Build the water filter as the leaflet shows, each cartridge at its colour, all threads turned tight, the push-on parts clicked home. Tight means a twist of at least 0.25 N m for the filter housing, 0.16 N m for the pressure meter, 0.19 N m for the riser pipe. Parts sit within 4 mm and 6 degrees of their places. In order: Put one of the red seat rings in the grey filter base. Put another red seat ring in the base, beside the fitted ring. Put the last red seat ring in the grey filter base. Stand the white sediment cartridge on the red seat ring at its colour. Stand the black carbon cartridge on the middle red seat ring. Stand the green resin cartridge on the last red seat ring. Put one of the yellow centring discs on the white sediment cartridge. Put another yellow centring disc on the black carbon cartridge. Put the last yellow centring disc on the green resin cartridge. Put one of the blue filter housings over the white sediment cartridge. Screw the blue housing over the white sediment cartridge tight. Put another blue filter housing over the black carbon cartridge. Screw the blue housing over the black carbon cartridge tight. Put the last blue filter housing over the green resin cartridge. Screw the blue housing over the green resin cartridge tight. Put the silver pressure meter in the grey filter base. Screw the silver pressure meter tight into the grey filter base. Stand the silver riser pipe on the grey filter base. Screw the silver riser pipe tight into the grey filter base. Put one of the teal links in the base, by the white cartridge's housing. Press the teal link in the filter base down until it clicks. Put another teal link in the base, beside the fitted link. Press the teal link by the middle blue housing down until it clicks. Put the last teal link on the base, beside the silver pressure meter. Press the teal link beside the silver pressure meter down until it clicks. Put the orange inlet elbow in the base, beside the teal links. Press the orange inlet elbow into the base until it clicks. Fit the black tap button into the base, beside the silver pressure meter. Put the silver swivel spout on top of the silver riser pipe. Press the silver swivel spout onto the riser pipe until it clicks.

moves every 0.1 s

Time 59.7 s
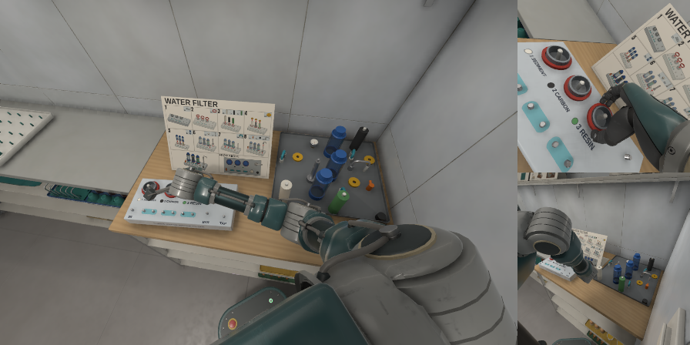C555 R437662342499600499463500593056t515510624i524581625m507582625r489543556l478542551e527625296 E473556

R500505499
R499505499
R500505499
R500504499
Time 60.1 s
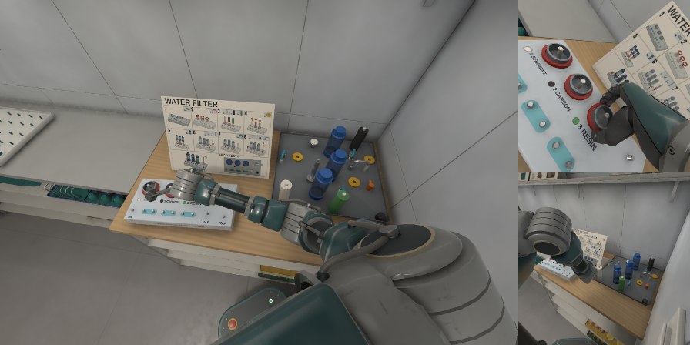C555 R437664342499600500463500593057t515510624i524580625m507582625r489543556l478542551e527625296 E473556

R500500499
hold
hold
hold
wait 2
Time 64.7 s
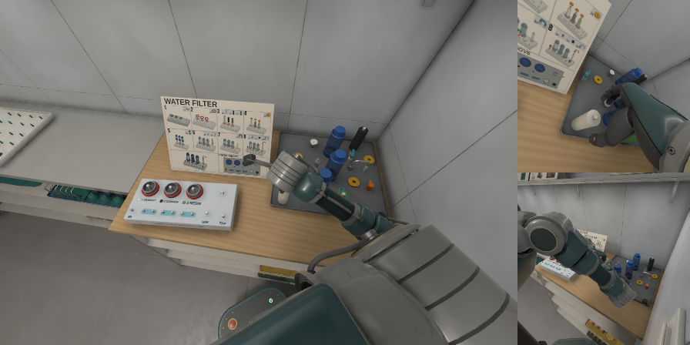C555 R520641340501600500538500592072t515503624i524590626m507590625r490540566l478539560e580619279 E473556

R499514499
R499519499t500505500i500495500m500495500e503500494
R499519499500500500500t500505500i500495500m500495500e504499495
R499519499t500505500i500495500
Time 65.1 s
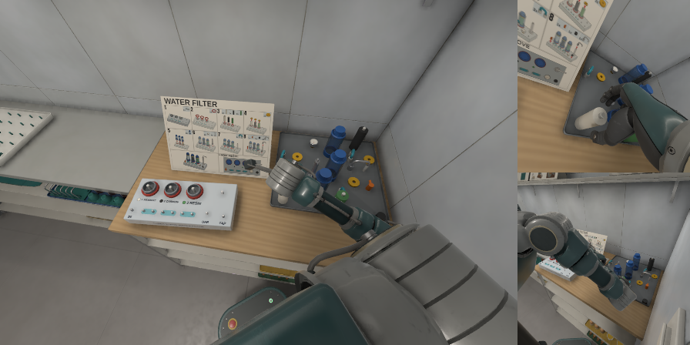C555 R520649341500600500539500592059t515509624i524583626m507583625r490540566l478539560e581619277 E473556

R499516499t500501500i499500500m500499500
R499509499t500505500i499498500m500497500r500500499l501500499
R500503499t500501500i500499500m500499500r501500500l501500500
Rt500503500i500497500m500498500
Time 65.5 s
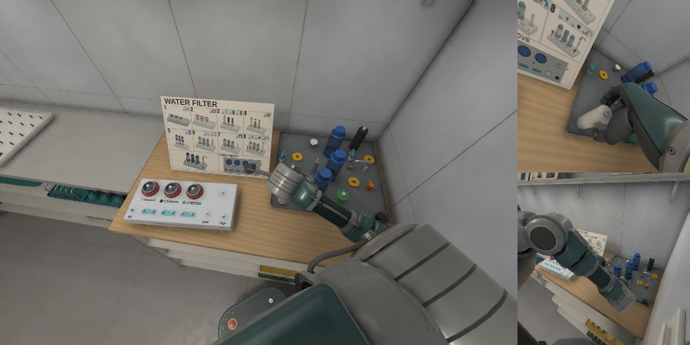C555 R520652341500600500539500592053t515513624i523581626m507581625r490540565l479539559e581620275 E473556

Rt500499500i501500500m500501500r500500501
hold
Rt500505500i500495500m500495500
Rt500511500i500489500m500488500
Rt500512500i500488500m500488500
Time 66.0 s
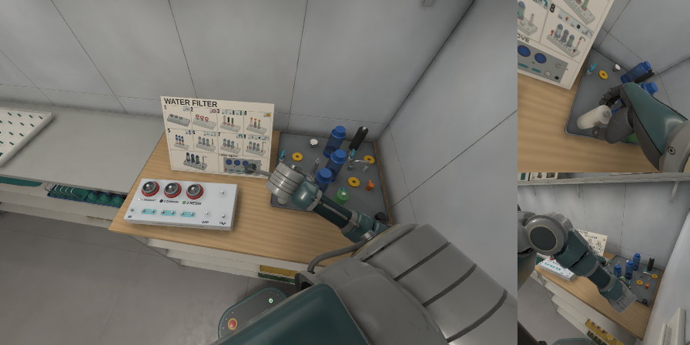C555 R520652341500600500539500592039t515519624i524573626m507574625r490540566l479539560e581619275 E473556

Rt500511500m500489500
Rt500498500i500494500m499500500
Rt500503499i499497499m500498499r500500499
Rt501511498i499495499m500496498r500500498l500500498
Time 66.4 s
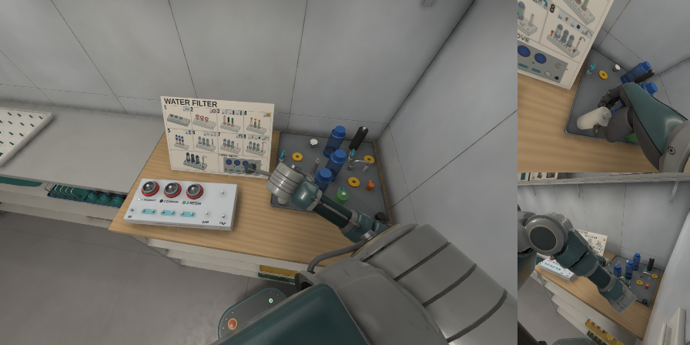C555 R520652341500600500539500592034t515520625i524569626m506570625r490540566l479539560e581619275 E473556

Rt501517496i499495498m500493498r500500497l500500497
Rt501513498i499496499m500495499r500500497l501500497
Rt501513497i499493498m500493498r500500497l501500497
R498495499r500500497
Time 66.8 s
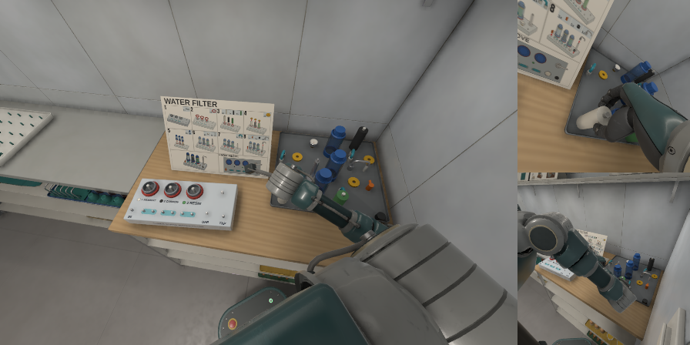C555 R520652341500600500539500592032t515523624i524569625m507571625r490540563l479539556e581619275 E473556

R496488500r500500497l500500498
R487481504500499500500i499493499r500500497l500500498
R475477510500498500500
R462478516500494500500r500501497l500501498
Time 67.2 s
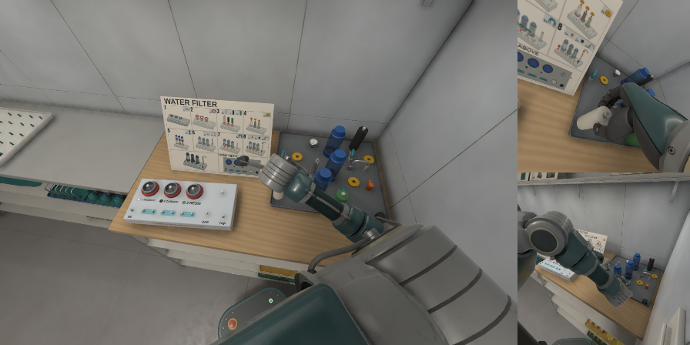C555 R513645344500600500537500593032t515522624i524569626m507570625r490540559l479539554e576621280 E473556

R454481520500490500500
R451485522500486500500
R450487522500483500500m499493498r500501499l500501499e469496533
R450489522500481500500t501514497i499493498m499492498
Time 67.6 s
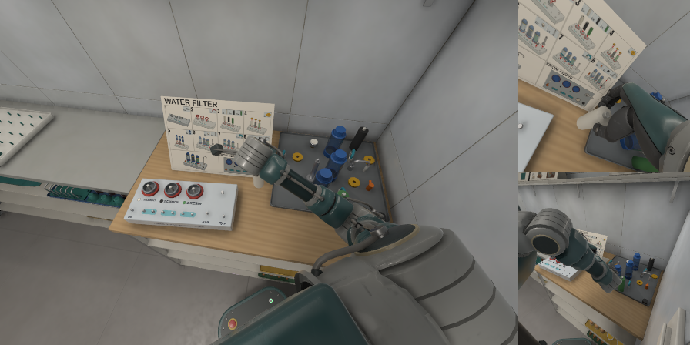C555 R494639352500600499518500598032t515522624i524569626m506570625r490541557l478541552e561622293 E473556

R450490522500480500500t501516496i499492498m499491497r500501499l500501499
R448491521500480501500t501518496i499491498r499501499
R448492520500480501500m500491497r499502499
R447493517500480501500
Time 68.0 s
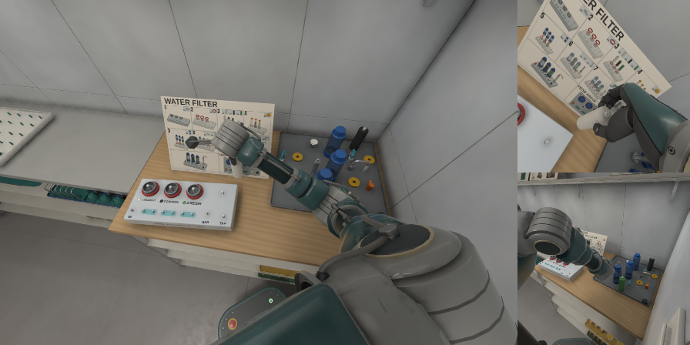C555 R474636361501600499490501599032t515522624i524568626m506570625r490542556l478542551e548619304 E473556

R446493513501481501500
R444492507501483501500
R443492501501485501500
R443493495500489501500
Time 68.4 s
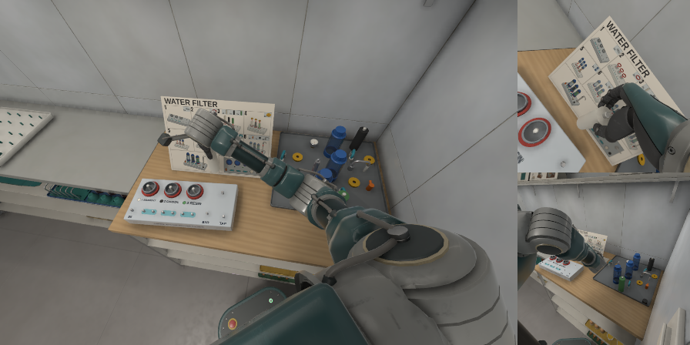C556 R454633363500600500470501595032t515522624i524568626m506570625r490543556l478542551e533615310 E473556

R445493489500493500500e459490507
R446493484e457490503
R447493481e456490499
R446494479
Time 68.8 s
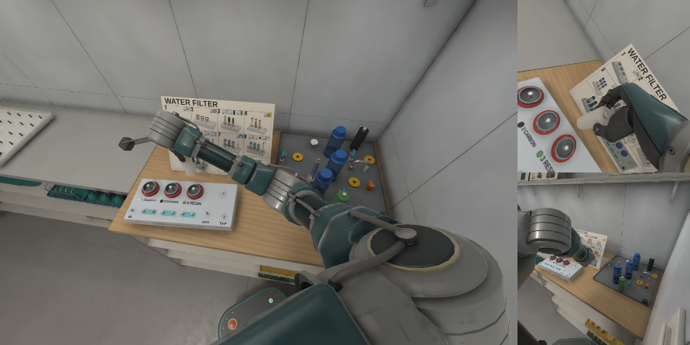C556 R430631357501600499464501593032t515522624i524568626m506570625r490543556l478542551e516611311 E473556

R447494478
R447494478e456485493
R447495478e460476500
R448497480e465468506
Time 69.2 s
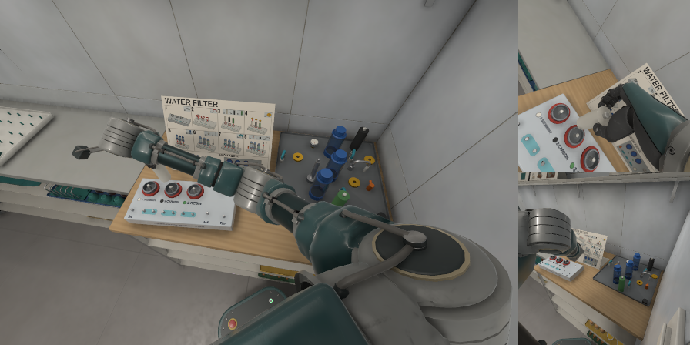C555 R409629349501600499464501593032t515522624i524568626m506570625r490543556l478542551e499605309 E473556

R452500482500500501500e467465507
R462503485e474470505
R477507490e484479503
R490507495e493489502
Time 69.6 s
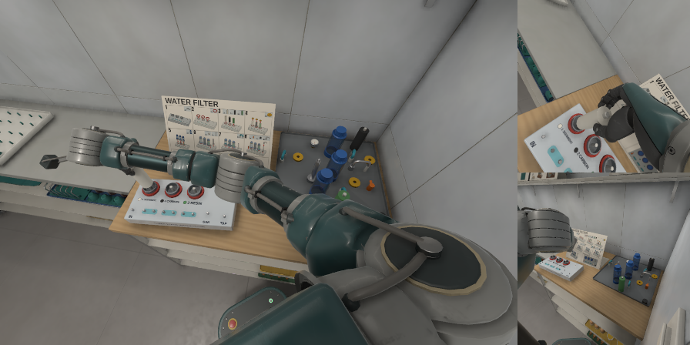C555 R396630344501600499464501593032t515522624i524568626m506570625r490543556l478542551e488593311 E473556

Re498496501
hold
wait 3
R500500499
hold
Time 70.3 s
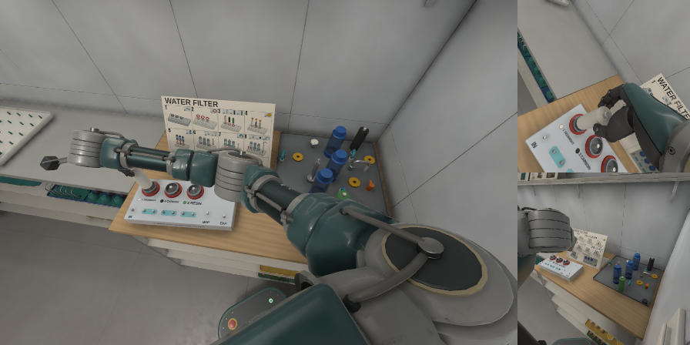C555 R395631343500600499464501593032t515522624i524568626m506570625r490543556l478542551e488592311 E473556

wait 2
R500500499501500500500
R500503499e499496502
R500505500e499495503
R501505500e500495504
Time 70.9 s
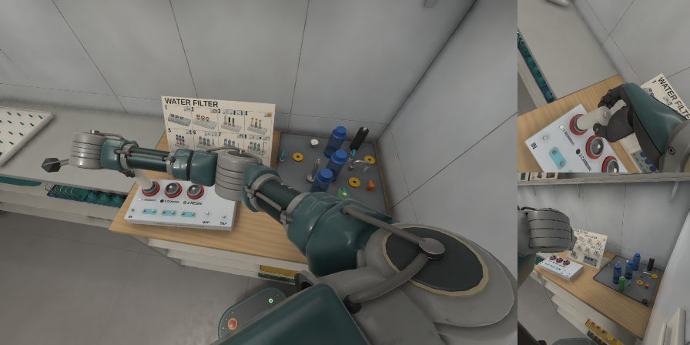C555 R395633343500600500464500593032t515522624i524568626m506570625r490543556l478542551e488591312 E473556

R501505499e499496503
R500504499e499495503
R500504500500500500500e499495502
R501505499e499496502
